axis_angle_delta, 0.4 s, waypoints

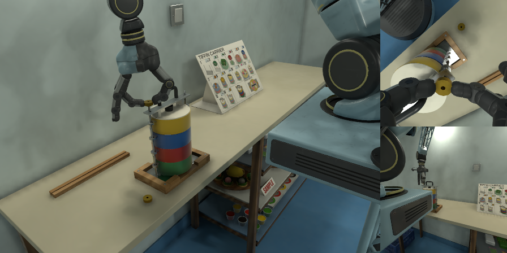R 542 236 270, -7 -8 -99, 64 76 -11, 20, tips 0 -23 157, 30 95 176, 0 20 159, -30 95 176. Base. Camera -72 759 592, 59 -67 -45, -76 -64 -4

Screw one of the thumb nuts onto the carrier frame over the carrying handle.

position: 0.0 0.0 -0.5; gripper: 0.6; thumb: 0.0 0.7 -0.3; index: 0.0 0.0 0.0; middle: 0.0 -1.0 -0.4; ring: 0.0 0.0 0.0
base: 0.0 0.0 0.0
